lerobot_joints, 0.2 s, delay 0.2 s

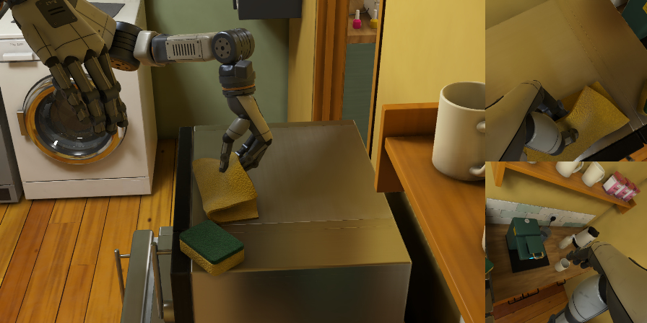R joints 110 13 -83 100 -106 96 -95, 437 43 327, 0 0 -100, 100 0 0, 96, tips 15 -12 123, 21 106 124, 4 106 125, -13 107 122, -28 104 102. L joints -5 47 19 97 58 -89 45, 368 370 50, -14 -59 -79, -65 -55 52, 1, tips 16 -33 124, 21 -49 125, 4 -49 125, -12 -47 122, -27 -49 109. Torso joints 927. Camera 1088 -380 700, -58 63 -52, 74 67 -2
{"right_j1.pos": 110.1, "right_j2.pos": 13.4, "right_j3.pos": -82.9, "right_j4.pos": 100.0, "right_j5.pos": -105.7, "right_j6.pos": 95.7, "right_j7.pos": -95.2, "right_grip.pos": 100, "right_thumb_x.pos": 14.9, "right_thumb_y.pos": -12.0, "right_thumb_z.pos": 123.1, "right_index_x.pos": 21.1, "right_index_y.pos": 105.6, "right_index_z.pos": 124.2, "right_middle_x.pos": 3.9, "right_middle_y.pos": 106.3, "right_middle_z.pos": 125.3, "right_ring_x.pos": -12.6, "right_ring_y.pos": 106.7, "right_ring_z.pos": 121.6, "right_little_x.pos": -28.2, "right_little_y.pos": 104.3, "right_little_z.pos": 102.2, "left_j1.pos": -4.6, "left_j2.pos": 46.7, "left_j3.pos": 19.1, "left_j4.pos": 96.8, "left_j5.pos": 57.7, "left_j6.pos": -88.8, "left_j7.pos": 45.2, "left_grip.pos": 1, "left_thumb_x.pos": 15.7, "left_thumb_y.pos": -33.1, "left_thumb_z.pos": 124.2, "left_index_x.pos": 20.6, "left_index_y.pos": -48.9, "left_index_z.pos": 125.1, "left_middle_x.pos": 4.3, "left_middle_y.pos": -49.2, "left_middle_z.pos": 124.9, "left_ring_x.pos": -12.3, "left_ring_y.pos": -46.6, "left_ring_z.pos": 121.5, "left_little_x.pos": -27.1, "left_little_y.pos": -49.0, "left_little_z.pos": 109.3, "t1.pos": 926.6}

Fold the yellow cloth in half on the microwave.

{"right_j1.pos": 110.1, "right_j2.pos": 13.4, "right_j3.pos": -82.9, "right_j4.pos": 100.0, "right_j5.pos": -105.7, "right_j6.pos": 95.7, "right_j7.pos": -95.1, "right_grip.pos": 100, "right_thumb_x.pos": 14.9, "right_thumb_y.pos": -12.0, "right_thumb_z.pos": 123.1, "right_index_x.pos": 21.1, "right_index_y.pos": 105.6, "right_index_z.pos": 124.3, "right_middle_x.pos": 3.9, "right_middle_y.pos": 106.3, "right_middle_z.pos": 125.3, "right_ring_x.pos": -12.6, "right_ring_y.pos": 106.7, "right_ring_z.pos": 121.6, "right_little_x.pos": -28.2, "right_little_y.pos": 104.3, "right_little_z.pos": 102.2, "left_j1.pos": -8.4, "left_j2.pos": 44.0, "left_j3.pos": 24.8, "left_j4.pos": 97.7, "left_j5.pos": 60.3, "left_j6.pos": -85.6, "left_j7.pos": 42.6, "left_grip.pos": 0, "left_thumb_x.pos": 16.1, "left_thumb_y.pos": -40.0, "left_thumb_z.pos": 121.8, "left_index_x.pos": 20.2, "left_index_y.pos": -44.3, "left_index_z.pos": 123.9, "left_middle_x.pos": 4.4, "left_middle_y.pos": -47.8, "left_middle_z.pos": 124.2, "left_ring_x.pos": -12.2, "left_ring_y.pos": -46.5, "left_ring_z.pos": 121.4, "left_little_x.pos": -27.1, "left_little_y.pos": -48.9, "left_little_z.pos": 109.3, "t1.pos": 926.6}
